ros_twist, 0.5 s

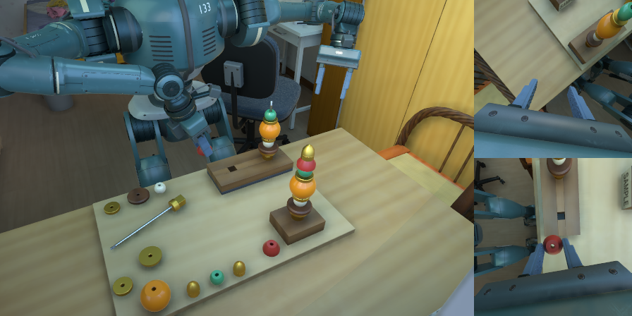R 317 -40 911, -5 33 -94, 99 17 0, 36. L 306 357 969, 27 -32 -91, -77 -64 0, 60. Base. Camera 958 -255 1404, -71 34 -62, 44 90 0

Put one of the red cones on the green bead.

right_twist: {linear: {x: 0.018, y: 0.194, z: 0.152}, angular: {x: 0.01, y: 0.00, z: -0.47}}
right_gripper: {position: 0.025}
left_twist: {linear: {x: 0.000, y: 0.000, z: 0.000}, angular: {x: 0.00, y: 0.00, z: 0.00}}
left_gripper: {position: 0.060}
cmd_vel: {linear: {x: 0.000, y: 0.000}, angular: {z: 0.000}}
